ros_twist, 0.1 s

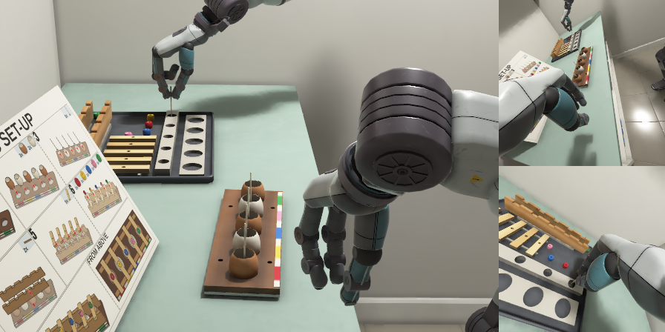R 673 -630 87, 7 -2 -100, 96 -26 7, 0, tips 21 48 153, 25 69 155, 9 54 91. L 638 349 141, 0 -1 -100, -15 99 0, 20, tips 21 -38 153, 30 -78 155, 6 -78 154. Base. Camera 923 974 559, -25 -89 -38, -96 26 2

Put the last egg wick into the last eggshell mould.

right_twist: {linear: {x: -0.005, y: -0.001, z: 0.150}, angular: {x: 0.00, y: 0.00, z: 0.00}}
right_gripper: {position: 0.000}
right_thumb: {thumb_x: 0.000, thumb_y: 0.000, thumb_z: 0.000}
right_index: {index_x: 0.000, index_y: 0.000, index_z: 0.000}
right_middle: {middle_x: 0.000, middle_y: 0.000, middle_z: 0.000}
left_twist: {linear: {x: 0.000, y: 0.000, z: 0.000}, angular: {x: 0.00, y: 0.00, z: 0.00}}
left_gripper: {position: 0.020}
left_thumb: {thumb_x: 0.000, thumb_y: 0.000, thumb_z: 0.000}
left_index: {index_x: 0.000, index_y: 0.000, index_z: 0.000}
left_middle: {middle_x: 0.000, middle_y: 0.000, middle_z: 0.000}
cmd_vel: {linear: {x: 0.000, y: 0.000}, angular: {z: 0.00}}
